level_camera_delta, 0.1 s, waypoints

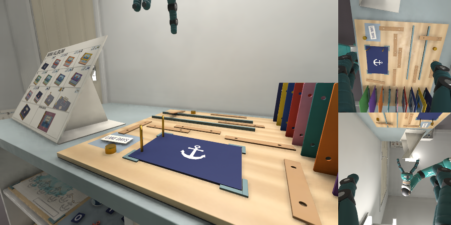R 390 -179 265, -84 27 47, -47 9 -88, 126, tips 0 -75 146, 12 74 147, -12 74 147. L -20 -153 378, -7 100 3, 45 1 89, 126, tips 0 75 145, 12 -74 147, -12 -74 147. Base. Head 34 12. Camera 919, 0 21 98, 100 0 0

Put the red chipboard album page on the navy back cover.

R510513493495498490500t500500500i500500500m500500500 L500500501 B500500500 E501500
